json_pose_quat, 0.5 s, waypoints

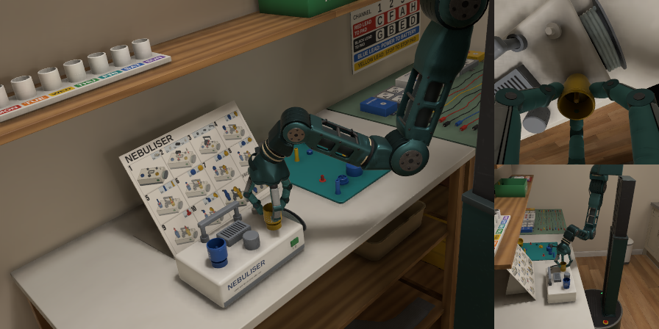R 291 346 124, 2 3 -100, -76 -65 -3, 36, tips 0 -27 151, 23 13 150, -23 13 150. Base. Camera -642 886 827, 78 -41 -47, -52 -84 -13
{"arm": {"position": [0.291, 0.346, 0.124], "rotation": [0.017, -0.908, 0.420, -0.001], "gripper": 0.036, "thumb": [0.000, -0.027, 0.151], "index": [0.023, 0.013, 0.150], "middle": [-0.023, 0.013, 0.150]}, "base": [0.000, 0.000, 0.000]}

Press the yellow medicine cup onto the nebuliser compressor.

{"arm": {"rotation": [0.001, -0.907, 0.421, 0.001], "gripper": 0.039, "thumb": [0.000, -0.028, 0.151], "index": [0.024, 0.014, 0.150], "middle": [-0.024, 0.014, 0.151]}, "base": [0.000, 0.000, 0.001]}
